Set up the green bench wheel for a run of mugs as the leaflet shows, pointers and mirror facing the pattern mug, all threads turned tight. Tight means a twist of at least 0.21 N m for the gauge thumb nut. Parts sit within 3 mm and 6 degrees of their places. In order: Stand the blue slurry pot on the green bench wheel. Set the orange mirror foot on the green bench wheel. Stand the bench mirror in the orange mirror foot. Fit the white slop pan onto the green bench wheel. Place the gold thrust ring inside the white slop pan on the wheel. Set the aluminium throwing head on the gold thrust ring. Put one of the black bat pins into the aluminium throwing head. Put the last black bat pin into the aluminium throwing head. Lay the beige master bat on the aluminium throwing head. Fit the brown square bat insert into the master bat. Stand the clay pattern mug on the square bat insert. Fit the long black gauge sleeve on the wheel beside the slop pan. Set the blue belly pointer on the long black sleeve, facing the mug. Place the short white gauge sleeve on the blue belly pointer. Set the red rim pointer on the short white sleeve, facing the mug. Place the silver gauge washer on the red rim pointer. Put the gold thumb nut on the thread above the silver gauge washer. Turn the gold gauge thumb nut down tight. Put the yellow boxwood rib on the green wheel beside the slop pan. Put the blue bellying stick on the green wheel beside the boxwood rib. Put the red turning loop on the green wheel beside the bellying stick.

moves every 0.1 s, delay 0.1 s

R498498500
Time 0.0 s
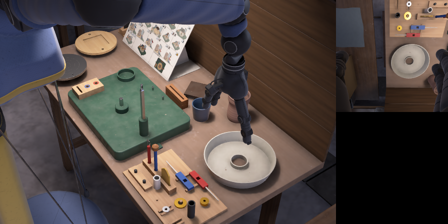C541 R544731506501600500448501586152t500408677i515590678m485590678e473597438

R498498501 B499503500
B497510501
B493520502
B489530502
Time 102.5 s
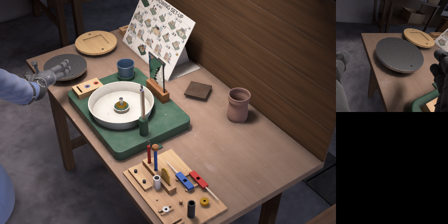C541 R370802662498529596598481508152t500412676i515587678m485587678e360691512

R491501512511517500500
R491501512510518500500
R491501512509518499500
R491500512508519498500
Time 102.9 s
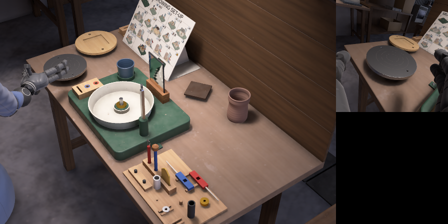C541 R368802667521515597597482482152t500411676i515587678m485587678e361706517

R492500512507520498500
R492500512506520498500e497551524
R491501512504520498500
R492503513503520498500
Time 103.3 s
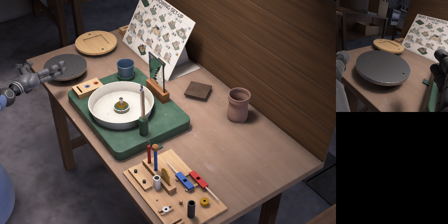C541 R366803672549505587586482452152t500411676i515587678m485587678e360727527

R492507512503519497500
R492522510502516498500
R494537508501513498500
R496544505501508499500e472544517
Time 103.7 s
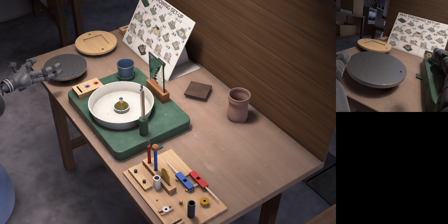C541 R364810675566502575574481436152t500411676i515587678m485587678e352750538

R497544502e465533502
R498539500e463525494
R498531500e468519493
R498518500e481511495
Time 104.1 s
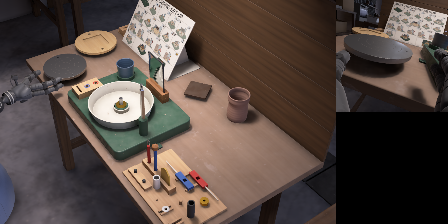C541 R364829676569500572571481432152t500411676i515587678m485587678e337762538

hold
hold
hold
R508499509e495501497
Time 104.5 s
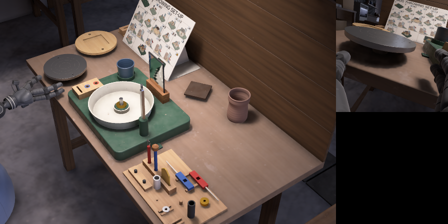C541 R364831676569501572571481432152t500411676i515587678m485587678e336763538

R517500517499500501500e496503500
R522499523
R523499525
R524498527
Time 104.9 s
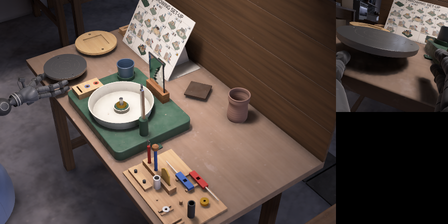C541 R373831685570502572571481432152t500411676i515587678m485587678e336766541

R524499526e512502516
R522498524e513501516
R519498521
R510498512
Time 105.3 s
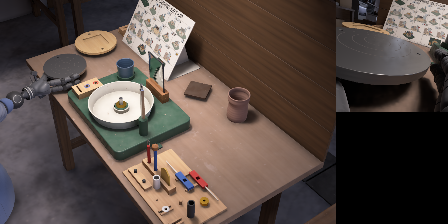C541 R382831695570502572571481432152t500411676i515587678m485587678e340767548

R502498504
hold
Rt500505500i500496500m500496500
Rt500506500
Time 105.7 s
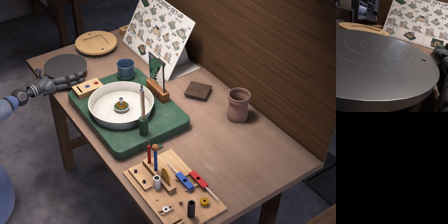C541 R384831697570502572571481432148t500414677i515585678m485585678e340767549

Ri500496500m500496500
Rt500504500i500496500m500496500
Ri500496500m500496500
Rt500502500i500496500m500496500
Rt500502500i500496500m500496500
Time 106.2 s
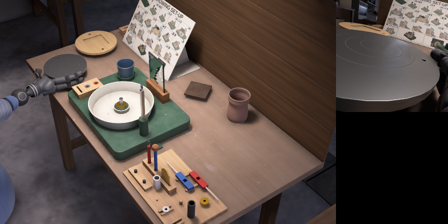C541 R384831697570502572571481432136t500420677i515578679m485578679e341767549

Rt500503500i500496500m500496500
Rt500503500
Rt500503500i500501500m500497500
Rt500503500i500502500m500497500
Rt500503500m500497500
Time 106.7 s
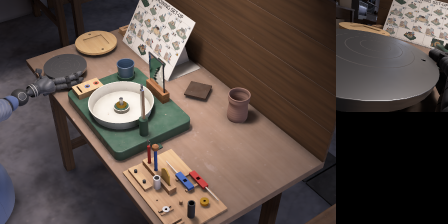C541 R384831697570502572571481432128t500425677i515578678m485573679e341767549

Rt500503500m500496500
Rt500503500
Rm500496500
Rt500502500m500496500
Rt500502500
Rm500496500
Rt500502500m500496500
Rt500497500m500496500
Rm500496500
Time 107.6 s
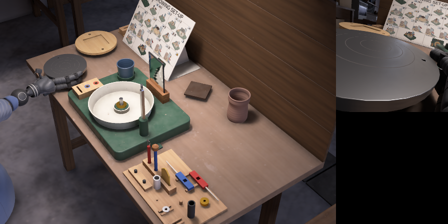C541 R384831697570502572571481432120t500428677i515579678m485564678e341767549

Rm500496500
Rm500496500
Rm500496500
Rm500496500
Rm500496500
Rm500496500
Rm500495500
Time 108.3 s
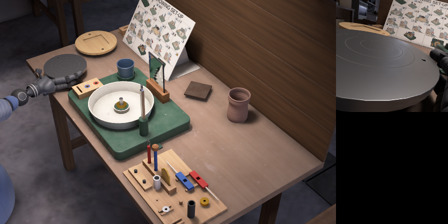C541 R384831697570502572571481432119t500426677i515579678m485556678e341767549

hold
Rm500495500
Rm500495500
Rm500495500
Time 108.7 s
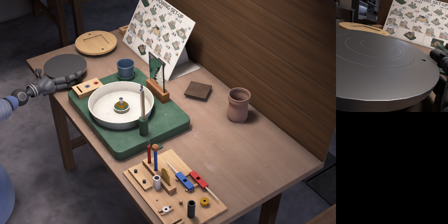C541 R384831697570502572571481432116t500426677i515579678m485551678e341767549

Rm500495500
Rm500495500
Rm500495500
Rm500495500
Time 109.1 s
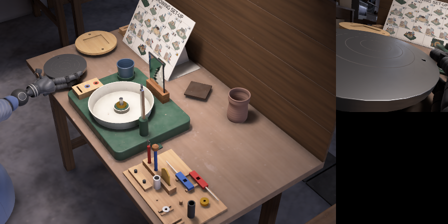C541 R384831697570502572571481432113t500426677i515579678m485545678e341767549

Rm500495500
Rm500495500
Rm500495500
Rm500495500
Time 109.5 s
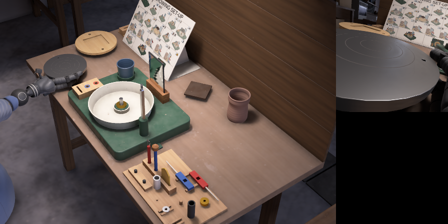C541 R384831697570502572571481432111t500426677i515579678m485540678e341767549

Rm500494500
Rm500494500
Rm500494500
Rm500494500
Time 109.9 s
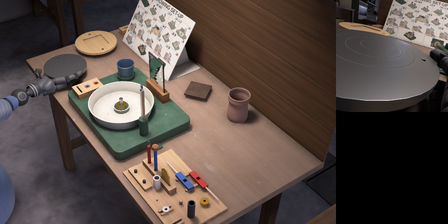C541 R384831697570502572571481432108t500426677i515579678m485534678e341767549

Rm500494500
Rm500494500
Rm500494500
Rm500494500
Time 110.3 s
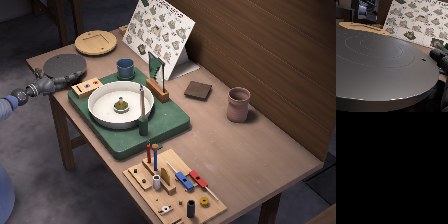C541 R384831697570502572571481432104t500426677i515579678m485527678e341767549

Rm500494500
Rm500494500
Rm500494500
Rm500494500
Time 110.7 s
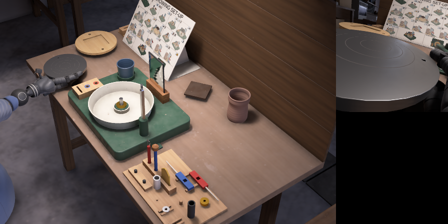C541 R384831697570502572571481432101t500426677i515579678m485520678e341767549

Rm500494500
Rm500494500
Rm500494500
Rm500494500
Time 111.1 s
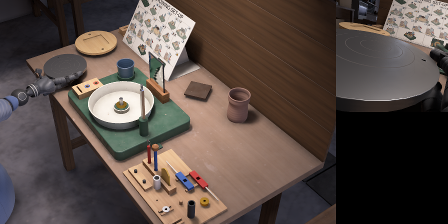C541 R384831697570502572571481432098t500426677i515579678m485514679e341767549

Rm500494500
Rt500508500m500499499
Rt500517500i500495501m500496498
Rt500512500i500497500m500497500
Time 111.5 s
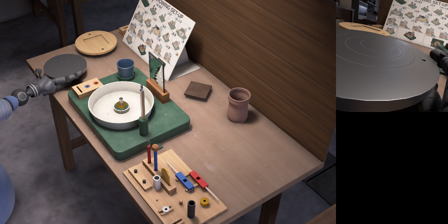C541 R384831697569502572571481432087t500434677i515577679m485509677e341767549

Rt500506500i500496500
Rt500511500i500495501m500497499
Rt500520499i500488502m500492495
Rt500529498i500481503m500487492
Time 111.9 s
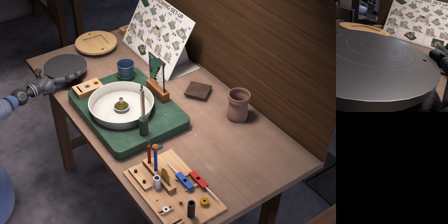C541 R384831697569502572571481432075t500441676i515574679m485504676e340767549

Ri500482503
Rt500524498i500486501m500484494
Rt500524498i500492500m500481493
Rt500524497i500494500m500481492
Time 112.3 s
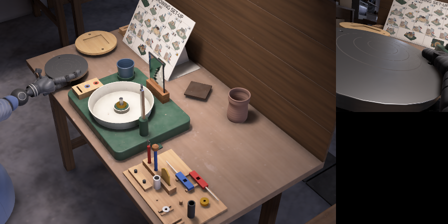C541 R384831697569502572571481432066t500445677i515562680m485505677e341767549

Ri500497500
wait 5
R500491499
R501481498
R507472492m500479489
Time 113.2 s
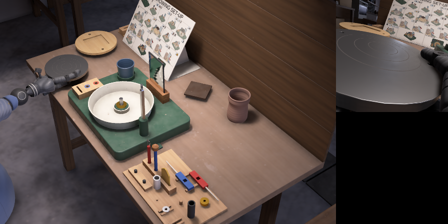C541 R384828696570503572571481432064t500447676i515561680m485506678e341766547

R513466485e514475481
R521466476500500499500e517468476
R528468471e515465474
R530472467e513463473
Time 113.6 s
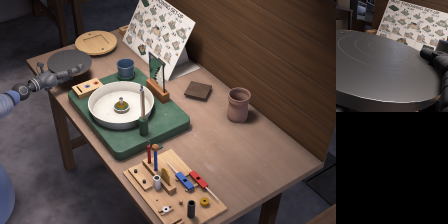C541 R395814685570503572570480432064t500447676i515561680m485506678e347754537

R530472467501501499500e512463474
R530473466e510463476
R531474467e509462477
R531476466500501500500e507463478
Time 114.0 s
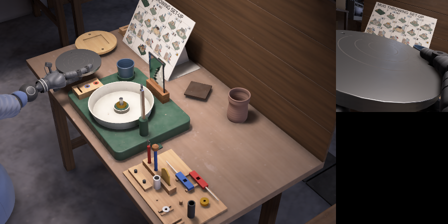C541 R407805672570502571570479431064t500447676i515561680m485506678e352737527

R531478466e506464479
R531479465500501499500e505465481
R532481464m500477488
R532484464
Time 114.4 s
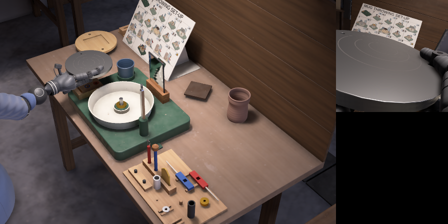C541 R423797655571502570569478431064t500447676i515561680m485506678e354722518

R533486463500501500500
R533488463
R533490463500501499500
R534493462
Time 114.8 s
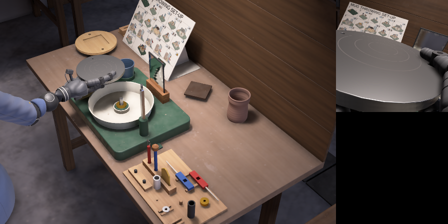C541 R436794641572501570568477430064t500447676i515561680m485506678e354711512

R533494463500502500500e502484495
R533496463e503487497
R531500465500501500500
R522509474
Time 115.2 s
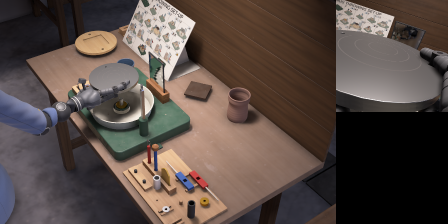C541 R452794623573501569567476430064t500447676i515561680m485506678e354705510

R511515486500501500500m500476487
R503512496
hold
hold
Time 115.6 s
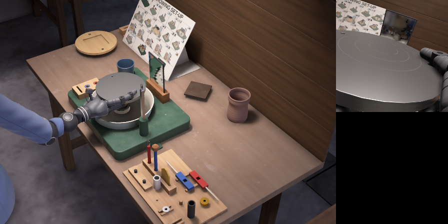C541 R455799621573501568567476430064t500447676i515561680m485506678e354709512

hold
hold
hold
R498496500502500500500
R497496500503500499500
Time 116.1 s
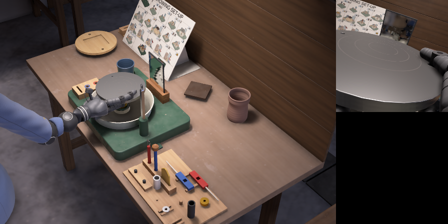C541 R454799621573501568567476429064t500447676i515561680m485506678e354709512

hold
R498497501502500500500
hold
R498496500
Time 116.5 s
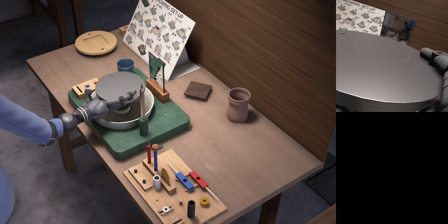C541 R454799621573499568566478429064t500447676i515561680m485506678e354711512

hold
hold
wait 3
R498495501
hold
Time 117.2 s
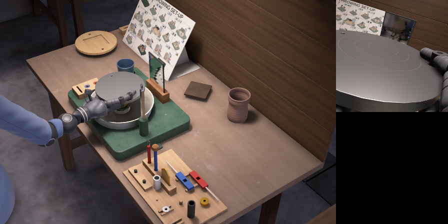C541 R454799621573499568566478429064t500447676i515561680m485506678e354711512

hold
R499496500
hold
R499497500
R499499500
R499500501t500521498m500475486
R498499501
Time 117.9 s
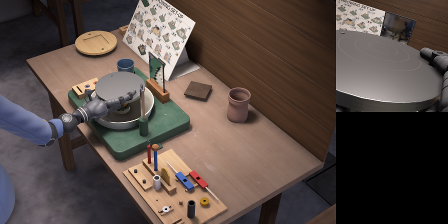C541 R454800621573499568566477429064t500447676i515561680m485506678e354711513

R498499501
R498500500
R499500500
R499499501
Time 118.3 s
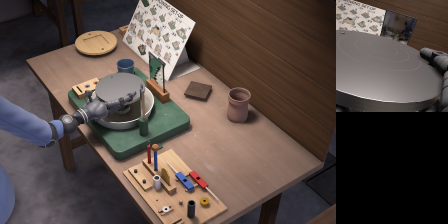C541 R454801621573499568566477429064t500447676i515560680m485506678e354712513

R498500501
R498501500
hold
R499498501
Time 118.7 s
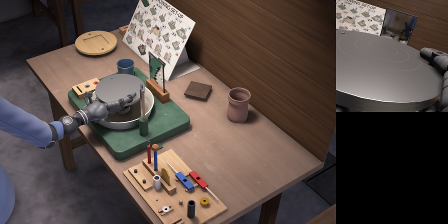C541 R454803621573499568567478429064t500447676i515560680m485506678e354714513

hold
hold
hold
R499498501500500501500
R499501500
